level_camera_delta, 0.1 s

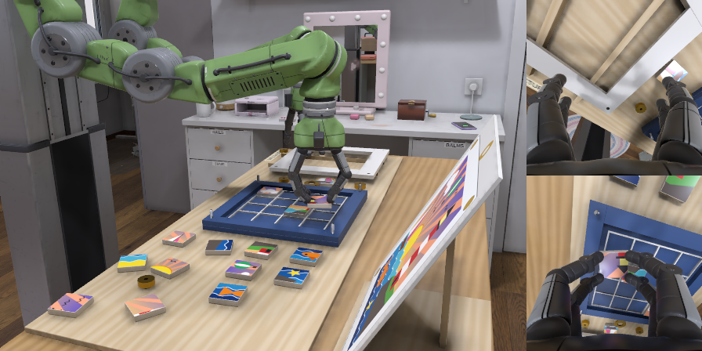R 97 319 929, 0 100 -1, -100 0 9, 28, tips 18 -21 146, 18 23 146, -18 23 146, -18 -24 147. L 97 315 1317, 0 100 0, 31 0 -95, 126, tips 18 74 147, 18 -74 147, -18 -74 147, -18 74 147. Base. Camera 400, -1 29 96, 100 3 0

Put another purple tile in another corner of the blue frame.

R524504566501516499485t500512496i500478492m500479492r500524491 L500500500 B500500500
